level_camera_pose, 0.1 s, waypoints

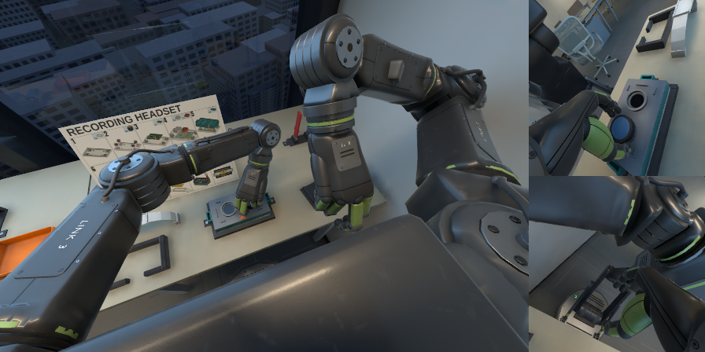R 121 311 143, 0 100 -1, 34 -1 -94, 62, tips 15 8 124, 23 85 125, 6 85 125, -10 40 66, -21 39 60. L -51 548 252, -1 100 0, 35 1 94, 56, tips 15 -11 124, 24 -82 126, 6 -82 125, -10 -39 64, -22 -39 59. Base. Head -20 58. Camera 623, 0 85 53, 100 0 0
R530578286500600499534499406062t500500500i500500500m500500500r500500500l500500500 L487637313499600500535501594056t500500500i500500500m500500500r500500500l500500500 B500500500 E500500

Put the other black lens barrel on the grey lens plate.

Ri500499500l500500499 L487633313499600500536500593053t500496500i500503500m500503500l501500500 B501500500 E503496
